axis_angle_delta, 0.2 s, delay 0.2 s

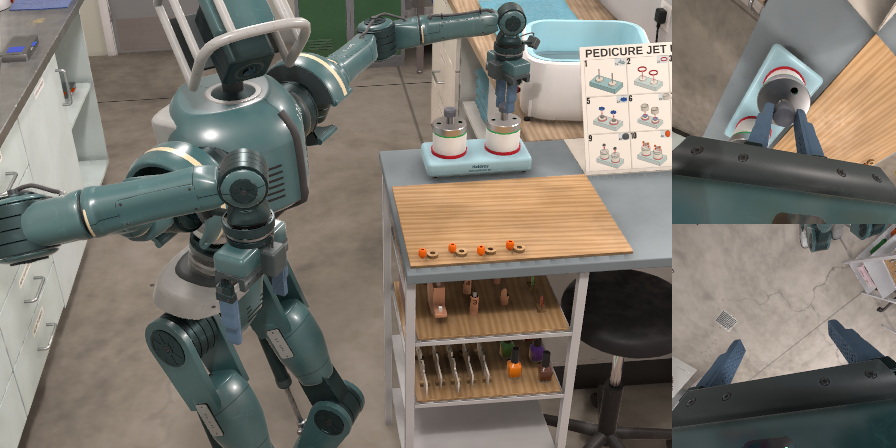R 299 -376 291, 0 0 -100, 0 100 0, 110. L 313 685 157, 0 0 -100, 80 -60 0, 28. Base. Camera 873 -1181 1040, -41 74 -53, 89 46 -4

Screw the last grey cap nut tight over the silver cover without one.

right position: 0.0 0.0 0.0
left rotation: -0.01 0.00 -1.00 2.8; gripper: 1.9
base: 0.0 0.0 0.0
